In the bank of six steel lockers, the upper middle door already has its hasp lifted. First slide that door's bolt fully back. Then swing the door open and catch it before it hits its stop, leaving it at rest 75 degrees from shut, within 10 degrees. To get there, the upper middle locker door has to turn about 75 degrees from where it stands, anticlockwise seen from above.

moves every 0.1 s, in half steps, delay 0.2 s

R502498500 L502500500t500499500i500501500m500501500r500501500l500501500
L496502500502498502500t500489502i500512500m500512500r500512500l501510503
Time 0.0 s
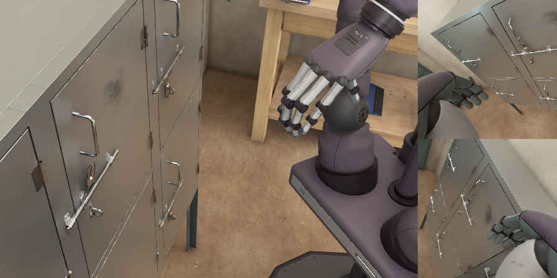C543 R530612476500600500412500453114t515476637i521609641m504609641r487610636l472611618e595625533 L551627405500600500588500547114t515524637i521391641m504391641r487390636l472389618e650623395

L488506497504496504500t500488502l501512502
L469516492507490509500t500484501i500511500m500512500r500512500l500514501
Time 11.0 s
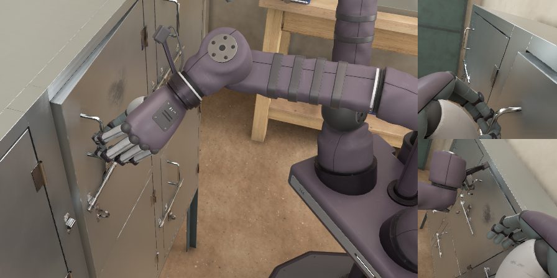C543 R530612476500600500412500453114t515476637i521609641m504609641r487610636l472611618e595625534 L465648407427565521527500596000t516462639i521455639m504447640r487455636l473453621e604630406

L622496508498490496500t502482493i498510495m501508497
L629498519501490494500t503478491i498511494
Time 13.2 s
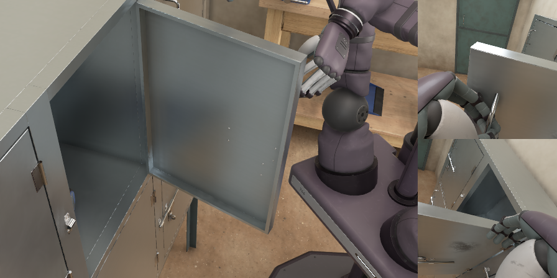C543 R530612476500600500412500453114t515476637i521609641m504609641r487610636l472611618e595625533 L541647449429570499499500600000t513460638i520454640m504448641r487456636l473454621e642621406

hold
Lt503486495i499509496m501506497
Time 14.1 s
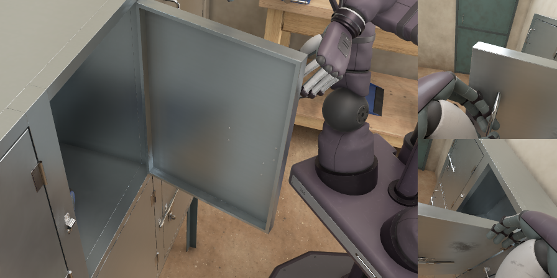C543 R530612476500600500412500453114t515476637i521609641m504609641r487610636l472611618e595625533 L543647450429571500500500600007t513466638i521447641m504442641r487449636l473447621e642621406

L529500495500502500500m500502500r500498500l500498500
L539498492500510500500t501502500
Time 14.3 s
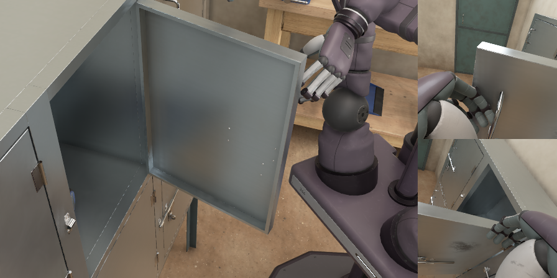C543 R530612476500600500412500453114t515476637i521609641m504609641r487610636l472611618e595625533 L544647449429571500500500600025t514476639i521439641m504433640r487437636l473435621e643621406

L552498484500518500500
L567498474500524500500
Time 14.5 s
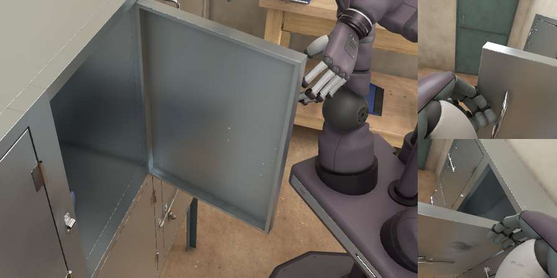C543 R530612476500600500412500453114t515476637i521609641m504609641r487610636l472611618e595625533 L546647449429571500500500600026t514478640i521438641m504436640r487436636l473435621e644621405

L576500467500524500500
L579500463500520500500
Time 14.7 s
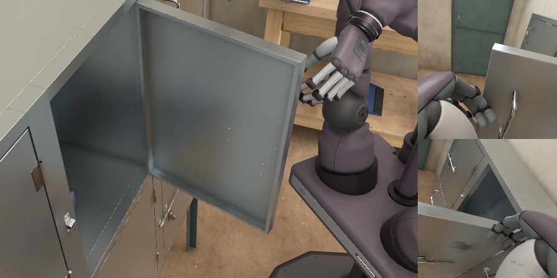C543 R530612476500600500412500453114t515476637i521609641m504609641r487610636l472611618e595625533 L551647448429571504506500600026t515478639i521438641m504437640r487436636l473435621e649621402

L571500464500516498500
L554498472500512498500
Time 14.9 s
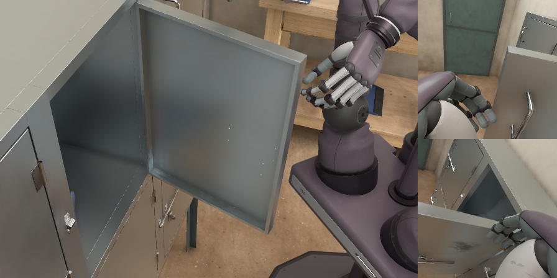C543 R530612476500600500412500453114t515476637i521609641m504609641r487610636l472611618e595625533 L557647445430570509513500599026t515478639i521438641m504437640r487436636l473435621e656623396

L535500480500508498500
L517500490
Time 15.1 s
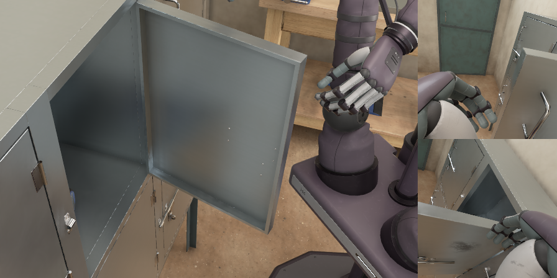C543 R531612476500600500412500453114t515476637i521609641m504609641r487610636l472611618e595625533 L563647443430570513518500598026t515478639i521438641m504437640r487436636l473435621e662626391

hold
hold
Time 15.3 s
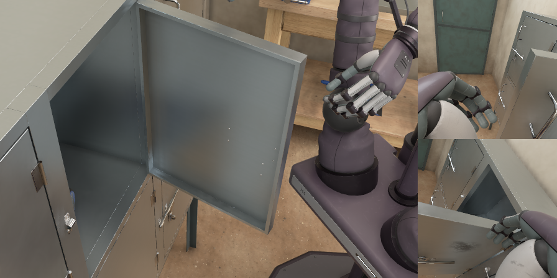C543 R531612475500600500412500453114t515476637i521609641m504609641r487610636l472611618e595625533 L566647441431571515520500598026t515478639i521438641m504437640r487436636l473435621e666628388

hold
hold
hold
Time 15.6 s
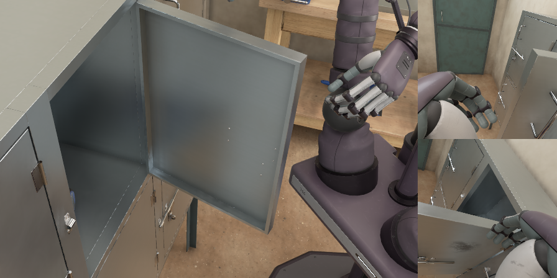C543 R531612476500600500412500453114t515476637i521609641m504609641r487610636l472611618e595625533 L567647441431571515520500598026t515478639i521438641m504437640r487436636l473435621e667629387

L498500498
hold
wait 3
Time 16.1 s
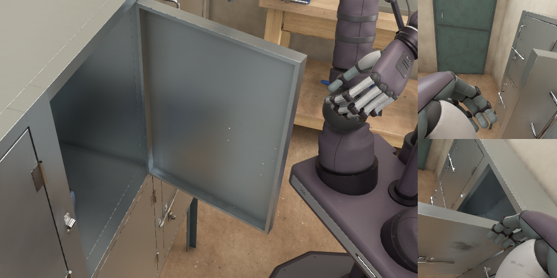C543 R531612476500600500412500453114t515476637i521609641m504609641r487610636l472611618e595625533 L566647441431571515520500598026t515478639i521438641m504437640r487436636l473435621e667629387

hold
hold
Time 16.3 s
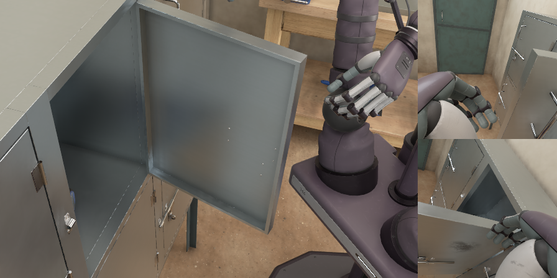C543 R531612476500600500412500453114t515476637i521609641m504609641r487610636l472611618e595625533 L566647441431571515520500598026t515478639i521438641m504437640r487436636l473435621e667629387

hold
hold
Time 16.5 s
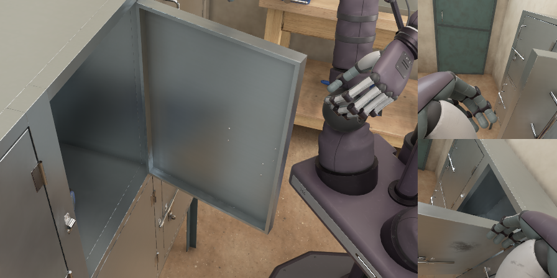C543 R531612476500600500412500453114t515476637i521609641m504609641r487610636l472611618e595625533 L566647441431571515520500598026t515478639i521438641m504437640r487436636l473435621e667629387

hold
hold
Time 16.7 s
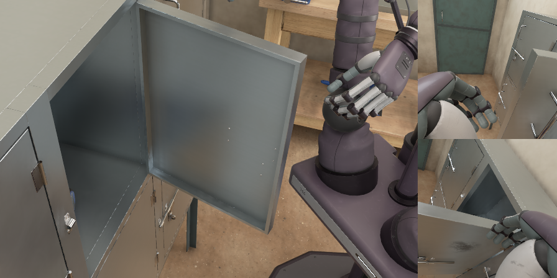C543 R531612476500600500412500453114t515476637i521609641m504609641r487610636l472611618e595625533 L566647441431571515520500598026t515478639i521438641m504437640r487436636l473435621e667629387

hold
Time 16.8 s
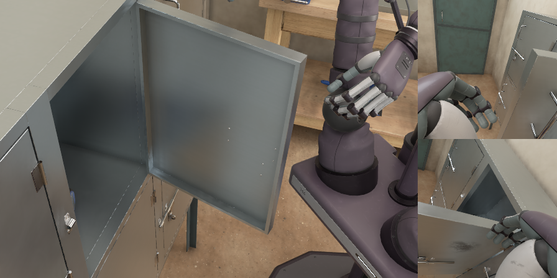C543 R531612476500600500412500453114t515476637i521609641m504609641r487610636l472611618e595625533 L566647441431571515520500598026t515478639i521438641m504437640r487436636l473435621e667629387

hold
hold
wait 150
done
